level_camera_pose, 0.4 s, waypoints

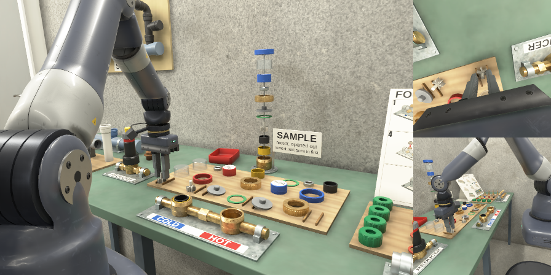R -147 303 838, 0 100 -1, -81 1 59, 22. Base. Camera 340, -1 23 97, 100 4 0
R463576460500600499419501559022 B500500500

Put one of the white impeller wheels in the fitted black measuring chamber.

R463576460500600500418500558002
